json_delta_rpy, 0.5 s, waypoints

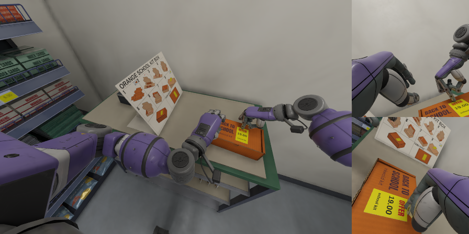R 557 -149 966, 4 13 -99, 34 93 13, 0, tips 21 43 81, 18 46 124, 6 43 75, -10 40 66. L 442 -29 1060, 73 -36 -58, -62 0 -78, 20, tips 16 -29 125, 21 -64 126, 4 -65 125, -12 -65 121. Base. Head 20 46. Camera 124 27 1391, 65 24 -72, 34 -94 0

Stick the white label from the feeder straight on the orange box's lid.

{"right": {"position": {"x": -42.5, "y": -80.1, "z": 65.7}, "rotation": {"roll": 3.0, "pitch": -1.7, "yaw": -10.2}, "thumb": {"thumb_x": 0.8, "thumb_y": 0.9, "thumb_z": -0.1}, "index": {"index_x": -0.5, "index_y": 1.9, "index_z": 1.0}, "middle": {"middle_x": 0.0, "middle_y": 0.0, "middle_z": -0.1}, "ring": {"ring_x": 0.0, "ring_y": 0.0, "ring_z": -0.1}}, "left": {"position": {"x": 0.3, "y": 0.2, "z": 0.2}, "thumb": {"thumb_x": 0.1, "thumb_y": 0.7, "thumb_z": 0.0}, "index": {"index_x": 0.2, "index_y": -0.3, "index_z": -0.2}, "middle": {"middle_x": 0.0, "middle_y": 0.1, "middle_z": -0.4}, "ring": {"ring_x": 0.0, "ring_y": -0.3, "ring_z": 0.5}}, "base": {"forward": 0.0, "left": 0.2, "turn_left": 0.0}}
